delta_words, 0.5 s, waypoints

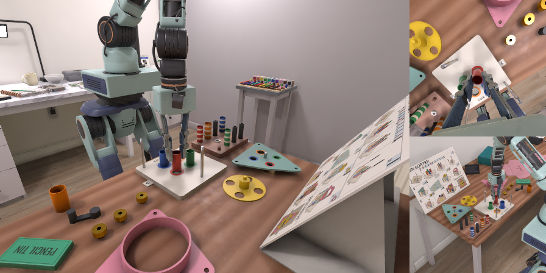R -74 295 557, 0 100 0, -88 0 -47, 27. Base. Camera 1153, 1 40 91, 100 -2 0

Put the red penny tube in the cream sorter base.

R right 1 down 8 near 1 tipaway 0 close 3 B500500500
